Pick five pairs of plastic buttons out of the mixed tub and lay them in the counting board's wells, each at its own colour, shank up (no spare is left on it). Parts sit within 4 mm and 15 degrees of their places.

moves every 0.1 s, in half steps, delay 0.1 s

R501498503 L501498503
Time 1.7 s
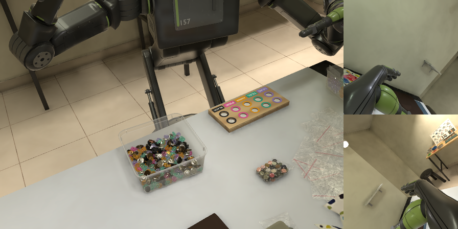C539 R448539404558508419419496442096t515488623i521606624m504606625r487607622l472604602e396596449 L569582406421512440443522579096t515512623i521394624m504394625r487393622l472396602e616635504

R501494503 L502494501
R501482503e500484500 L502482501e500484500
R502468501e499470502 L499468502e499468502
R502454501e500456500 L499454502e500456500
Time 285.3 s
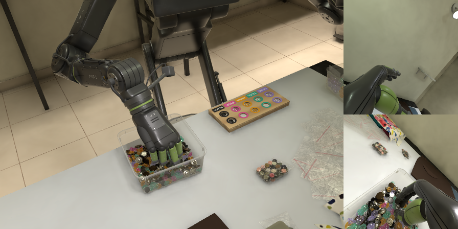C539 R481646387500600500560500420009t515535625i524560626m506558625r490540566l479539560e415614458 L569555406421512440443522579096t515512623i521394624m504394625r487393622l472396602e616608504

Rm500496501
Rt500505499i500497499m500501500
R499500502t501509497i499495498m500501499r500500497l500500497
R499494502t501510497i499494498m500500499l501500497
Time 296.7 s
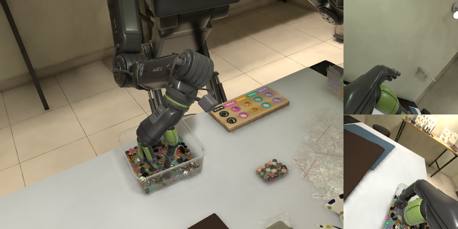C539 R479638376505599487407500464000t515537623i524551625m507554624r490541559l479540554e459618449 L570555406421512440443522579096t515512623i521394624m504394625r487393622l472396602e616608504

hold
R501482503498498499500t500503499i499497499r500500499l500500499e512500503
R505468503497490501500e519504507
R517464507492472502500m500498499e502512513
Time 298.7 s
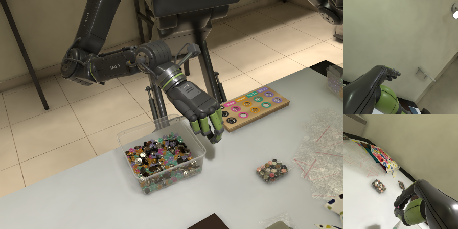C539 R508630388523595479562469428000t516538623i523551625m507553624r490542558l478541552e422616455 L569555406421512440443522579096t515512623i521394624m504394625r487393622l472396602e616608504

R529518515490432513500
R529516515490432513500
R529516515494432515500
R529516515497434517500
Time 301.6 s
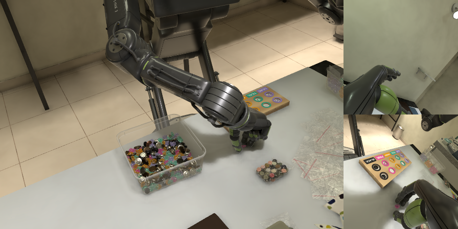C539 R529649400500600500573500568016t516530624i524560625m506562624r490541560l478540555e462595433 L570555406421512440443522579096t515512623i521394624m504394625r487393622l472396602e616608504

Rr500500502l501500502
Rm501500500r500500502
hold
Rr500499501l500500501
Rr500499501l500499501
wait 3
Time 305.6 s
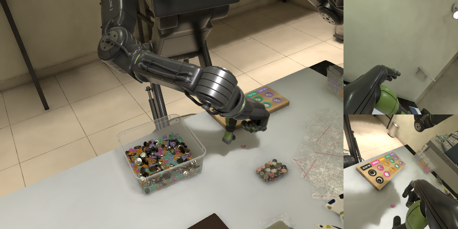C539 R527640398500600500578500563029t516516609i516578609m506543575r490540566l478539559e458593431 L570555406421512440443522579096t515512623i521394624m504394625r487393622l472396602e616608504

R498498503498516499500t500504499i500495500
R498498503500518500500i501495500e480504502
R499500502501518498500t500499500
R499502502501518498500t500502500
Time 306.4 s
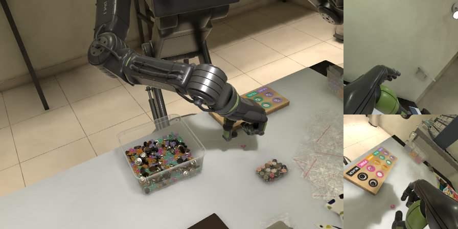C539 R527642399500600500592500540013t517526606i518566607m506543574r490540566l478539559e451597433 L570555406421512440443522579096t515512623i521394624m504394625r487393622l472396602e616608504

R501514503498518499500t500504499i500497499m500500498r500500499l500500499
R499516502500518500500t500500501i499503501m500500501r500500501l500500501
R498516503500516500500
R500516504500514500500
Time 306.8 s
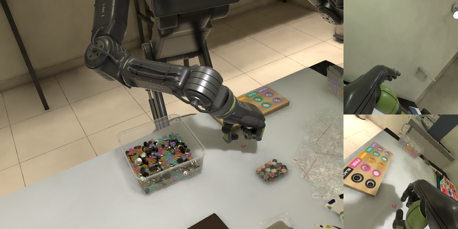C539 R527645399500600500596500527010t517529606i518565607m506543573r490540565l479539559e448600435 L570555406421512440443522579096t515512623i521394624m504394625r487393622l472396602e616608504

R501512503500514500500i500501500
R499510502500512500500
R499508502498510499500
R499506502498508499500
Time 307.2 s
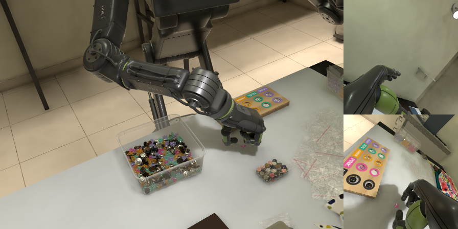C539 R527648399500600500598500518012t517528606i517566607m506543574r490540566l479539560e446602436 L570555406421512440443522579096t515512623i521394624m504394625r487393622l472396602e616608504

R499504502
R499502502500502500500
R499500502500502500500
hold
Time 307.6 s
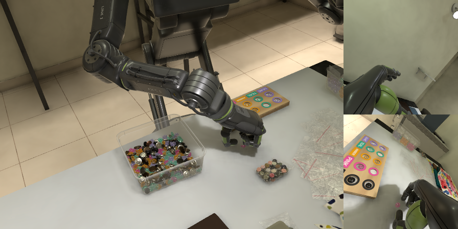C539 R527649399500600500599500514012t517528606i517566607m506543574r490540566l479539560e445603437 L570555406421512440443522579096t515512623i521394624m504394625r487393622l472396602e616608504

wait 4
R496498502
hold
hold
hold
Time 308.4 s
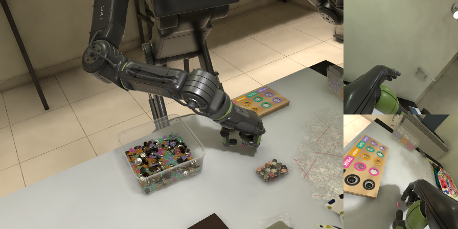C539 R527649399500600500599500514012t517528606i517566607m506543574r490540566l479539560e444604437 L570555406421512440443522579096t515512623i521394624m504394625r487393622l472396602e616608504

R502504501500502500500
R505510503500504500500
R507514504500506500500
R505514503
R502510501
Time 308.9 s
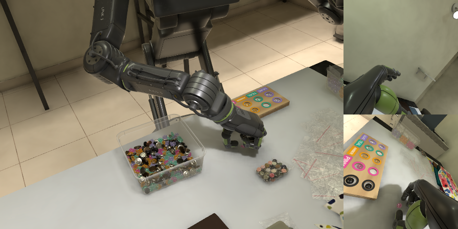C539 R528651399500600500599500511012t517528606i517566607m506543574r490540566l479539560e445605438 L570555406421512440443522579096t515512623i521394624m504394625r487393622l472396602e616608504

R500506500
hold
R499500502
hold
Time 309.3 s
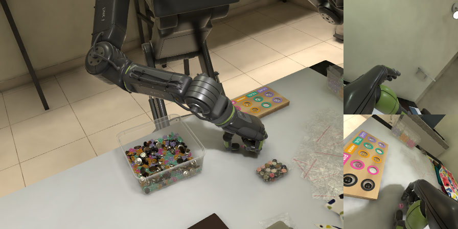C539 R529653399500600500599500511012t517528606i517566607m506543574r490540566l479539560e446605438 L570555406421512440443522579096t515512623i521394624m504394625r487393622l472396602e616608504

hold
Rt500505500i500495500
hold
R499500502
Ri501495500
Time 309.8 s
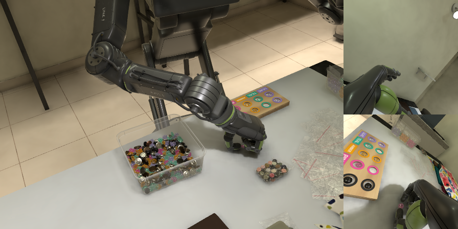C539 R529653399500600500599500511005t517532606i518562608m506543574r490540566l479539560e446605438 L570555406421512440443522579096t515512623i521394624m504394625r487393622l472396602e616608504

hold
Rt501502500i501496500
Rt500503500i500496501
Rt500503500i500496501
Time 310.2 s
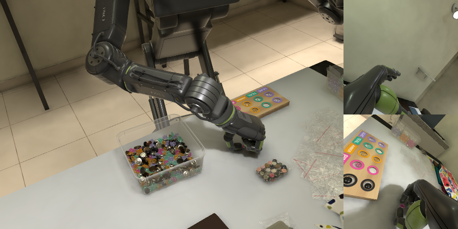C539 R529654399500600500599500511001t517534606i519558607m506543574r490540566l479539560e446605438 L570555406421512440443522579096t515512623i521394624m504394625r487393622l472396602e616608504

Rt500503500i500496501
Rt500503500i500495500
Rt500503500
Rt500504500
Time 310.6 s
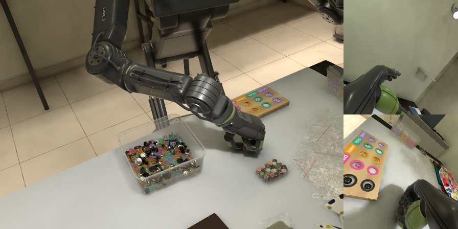C539 R529653399500600500599500511000t517538607i519552608m506543574r490540566l479539560e446605438 L570555406421512440443522579096t515512623i521394624m504394625r487393622l472396602e616608504

Rt500504500i500499500
Rt500500499
Rt501502498i501497499m500500499r500500499l500500499
Rt501504497i501495497m500500497r500500497l501500497
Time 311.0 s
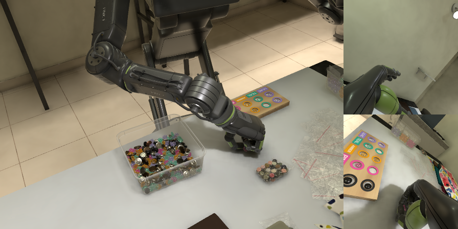C539 R529653399500600500599500511000t517539606i519552608m506543574r490540566l479539559e446605438 L570555406421512440443522579096t515512623i521394624m504394625r487393622l472396602e616608504

Ri501496498m500500497
Rm500500497r500500497l501500497
Rm500500497r500500497l500500497
Rm500500497r500500497
Rm500500497r500500497l500501498
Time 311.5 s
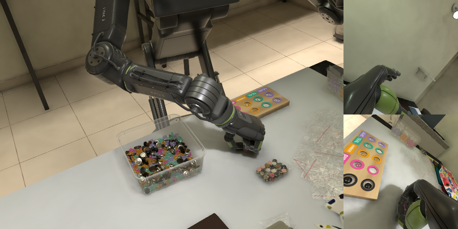C539 R529654399500600500599500511000t518540606i520551607m506543570r490540562l479539555e446605438 L570555406421512440443522579096t515512623i521394624m504394625r487393622l472396602e616608504

R497496501m500500497r500501498
R497492501t500502499i499498499m500501498l500501499
R499488502t500501499i500499499m500501500r499501500l500501500
R499484502l500500501
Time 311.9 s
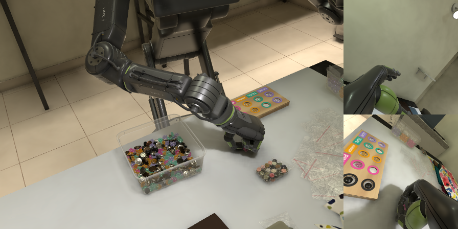C539 R529653399499600500599501511000t517540606i520551607m506544566r490541559l479540553e446605438 L570555406421512440443522579096t515512623i521394624m504394625r487393622l472396602e616608504

R499478502m500500502r500501501
R497472501
R497472501r500500501
R499478502e495488492
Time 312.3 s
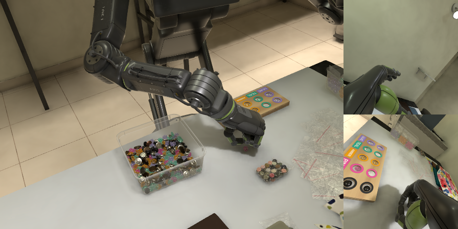C539 R529649399500600500599500511000t517539606i520551607m506544568r490542560l478540554e445604437 L570555406421512440443522579096t515512623i521394624m504394625r487393622l472396602e616608504

R501486503
hold
hold
hold
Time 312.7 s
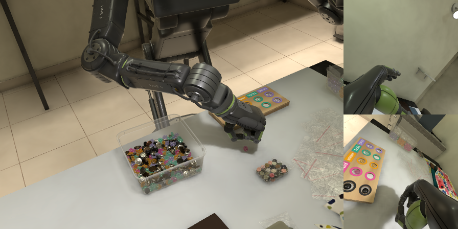C539 R529646399500600500599500511000t517539606i520551607m506544568r490541560l478540554e445602436 L570555406421512440443522579096t515512623i521394624m504394625r487393622l472396602e616608504

R497498501
R497498498t500498500i499503500m500500502r500500501l501500502
R494500494t500492501i499510501m500499504r500499503l500500502
R492500493t500489501i498514501m500500505r500498504
R492500493t500490502i498512501m500499504l500500502
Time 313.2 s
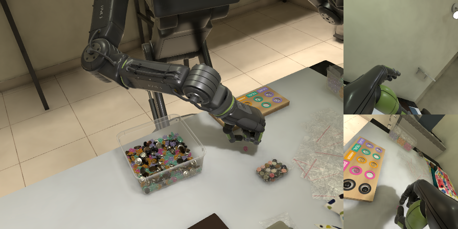C539 R528646398500600500599500511001t517535606i519558608m506543571r490540562l478540556e445602436 L570555406421512440443522579096t515512623i521394624m504394625r487393622l472396602e616608504

R491500492t500495500i499506500m500500503r500500502
R492500493l500500502
R494500494r500501501
R496500495
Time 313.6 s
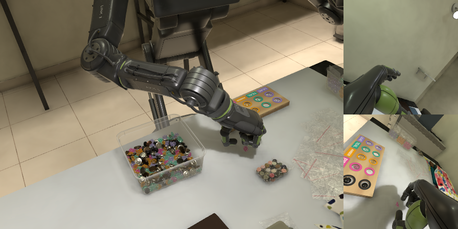C539 R527647397500600500599500511012t517528607i518566608m506543574r490540565l478540558e444602436 L570555406421512440443522579096t515512623i521394624m504394625r487393622l472396602e616608504

R495500497r500500501l501499501
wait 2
R499498502
hold
R499498502498500499500
R502496501491490495500
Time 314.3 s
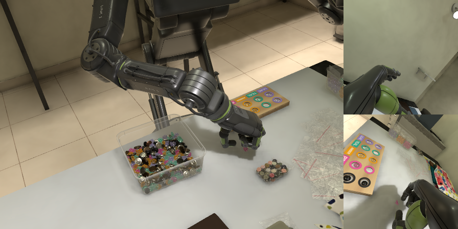C539 R526647396500600500599500511012t517528606i518566608m506543575r490540566l479539559e444602436 L570555406421512440443522579096t515512623i521394624m504394625r487393622l472396602e616608504

R502496501482478492500
R503498502472464488500
R505500503464454483500
R507502504460450481500
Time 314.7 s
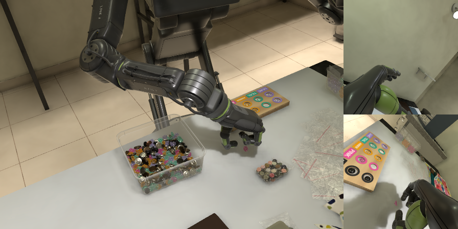C539 R527647395506599487596497526012t517528606i518566608m506543575r490540566l479539559e443603437 L570555406421512440443522579096t515512623i521394624m504394625r487393622l472396602e616608504

R507506504462450482500
R506506501467460485500
R502504501476472490500
R500500500487484495500
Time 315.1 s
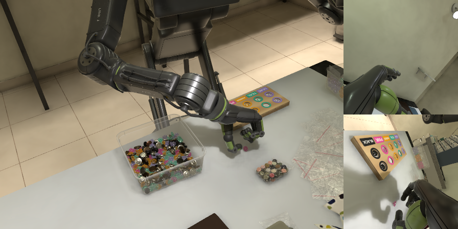C539 R530648395526590466581498558012t517528606i518566608m506543575r490540566l479539559e441606439 L570555406421512440443522579096t515512623i521394624m504394625r487393622l472396602e616608504

hold
hold
hold
R500504504500496500500
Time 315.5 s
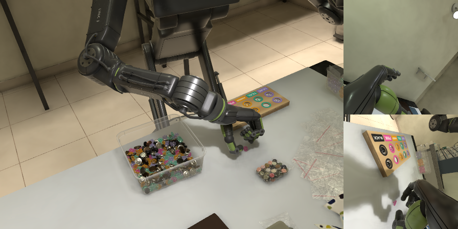C539 R530648395531587463577500564012t517528606i518566608m506543575r490540566l479539559e440607440 L570555406421512440443522579096t515512623i521394624m504394625r487393622l472396602e616608504

R500510507500494500500
R500514507500494500500
R501514505500494500500
R502512504
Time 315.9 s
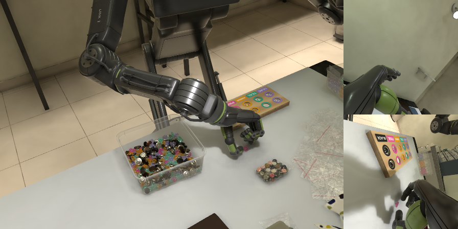C539 R530651395532588464575500566012t517528606i518566608m506543575r490540566l479539559e441607440 L570555406421512440443522579096t515512623i521394624m504394625r487393622l472396602e616608504

R501508503
hold
hold
Rt500505500i500495500
hold
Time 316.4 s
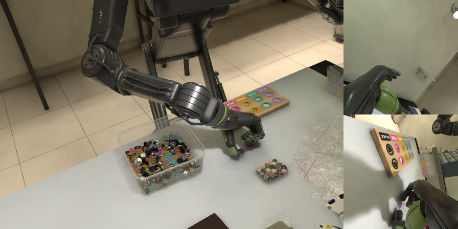C539 R531653396533588464574500568012t517528606i518566608m506543575r490540566l479539559e442608440 L570555406421512440443522579096t515512623i521394624m504394625r487393622l472396602e616608504

Ri500495500
Ri500495500
Rt500501500i500495500
Rt500502500i500495500
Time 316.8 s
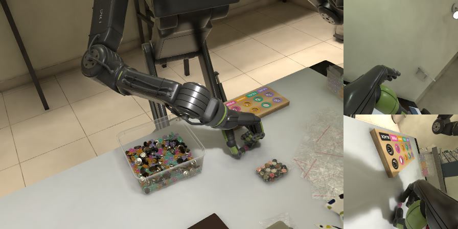C539 R531653396533588464574500568004t517533607i518561608m506543575r490540566l479539559e442608440 L570555406421512440443522579096t515512623i521394624m504394625r487393622l472396602e616608504

Rt500503500i500495500
Rt500500499i500499499m500500499r500500499
Rt501502498i501497498m500500497r500500497l500500498
hold
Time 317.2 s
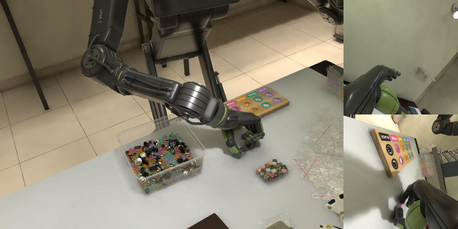C539 R531652396533588464574500568002t517533607i518557608m506543574r490540566l479539559e442608440 L570555406421512440443522579096t515512623i521394624m504394625r487393622l472396602e616608504

Rm500500497r500500497l501500497
Ri500498500m500500497r500500497
Rm500500497r500501498l500501498
hold
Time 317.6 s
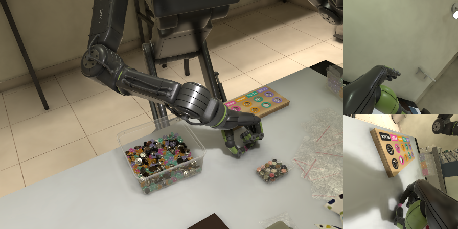C539 R531653396532588464574500568001t518534606i519557607m506543570r490540562l479539556e442608440 L570555406421512440443522579096t515512623i521394624m504394625r487393622l472396602e616608504

Ri500498499r500501499
hold
hold
hold
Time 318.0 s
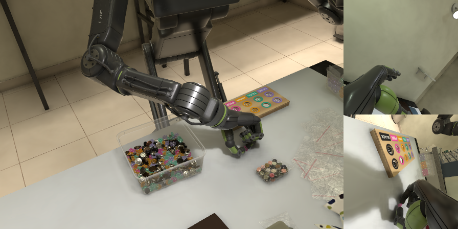C539 R531653396532588464574500568001t518534606i518557608m507543568r490541561l479540555e442608440 L570555406421512440443522579096t515512623i521394624m504394625r487393622l472396602e616608504

Rt500501500
R499496502
R499492502
R497486501
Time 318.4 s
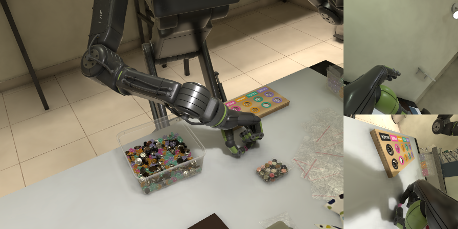C539 R531652396532588464574500568001t518534606i518557608m507543568r490541561l479540555e442608440 L570555406421512440443522579096t515512623i521394624m504394625r487393622l472396602e616608504

R498482499503502502500
R500482500516512512500
R500482500530522520500
R499480497538528527500
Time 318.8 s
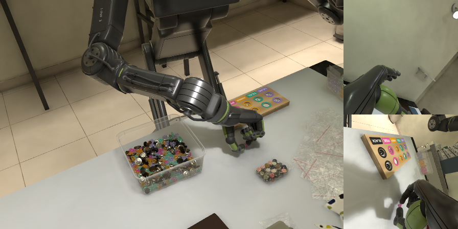C539 R531649396525592470578499563001t518534607i518557608m507543568r490541561l479540555e443606439 L569555406421512440443522579096t515512623i521394624m504394625r487393622l472396602e616608504

R499482497539530528500
R498484499536526526500
R497486501529522522500e538468483
R497490501516512512500
